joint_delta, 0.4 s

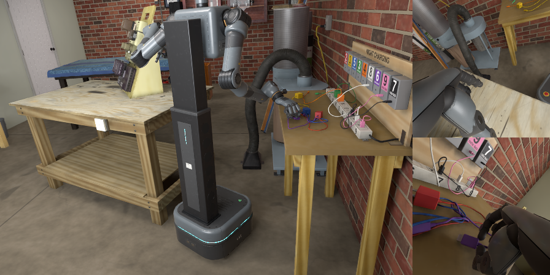R joints -35 12 -10 102 -46 -93 125, 206 -458 877, -6 -37 -93, -34 -87 36, 2, tips 17 31 108, 25 57 109, 6 44 75, -13 40 67. L joints -44 31 63 132 87 -101 -34, 181 521 1141, -21 -4 -98, -92 34 18, 71, tips 17 13 122, 29 -104 124, 6 -44 75, -13 -40 67. Torso joints 838. Base. Camera -1186 -1136 1438, 66 64 -39, 67 -74 -8

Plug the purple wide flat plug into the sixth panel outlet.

R500500500500500500500498t501510495i499489495m500500497r500500497 Lt500500500i500498500m500500500r500500500 B500500500
